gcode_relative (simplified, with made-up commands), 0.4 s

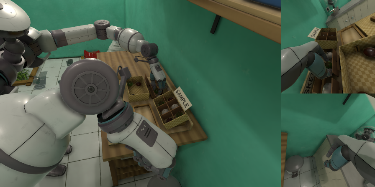R 756 -525 274, 0 0 -100, 86 -50 0, 4, tips 21 40 153, 24 76 154, 9 54 93. L 879 30 37, 7 -11 -99, -50 85 -13, 16, tips 21 -32 153, 23 -82 155, 9 -54 90. Base. Camera 707 -678 649, 7 74 -67, 100 -5 6

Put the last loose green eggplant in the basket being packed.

T2 G91 G1 X-0.4 Y0.0 Z31.3 A0.0 B0.0 C0.5 S1.4
T2 M100 (middle) 0.1 -0.2 -5.3
